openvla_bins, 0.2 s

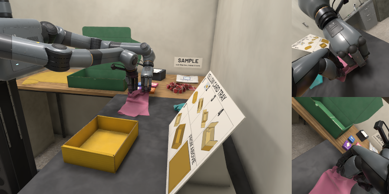R -88 -37 1148, 2 96 28, 6 -28 96, 0, tips 16 39 123, 24 54 125, 6 54 125, -13 48 121. L -9 -44 1149, -2 98 22, 5 -21 98, 0, tips 16 -37 125, 24 -53 126, 6 -52 126, -13 -47 121. Base. Camera 444, 1 -93 -35

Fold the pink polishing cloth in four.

128 129 128 128 128 128 0 128 128 128 128 128 128 128 128 128 128 128 128 128 128 128 128 128 128 0 128 128 128 128 128 128 128 128 128 128 128 128 128 128 128
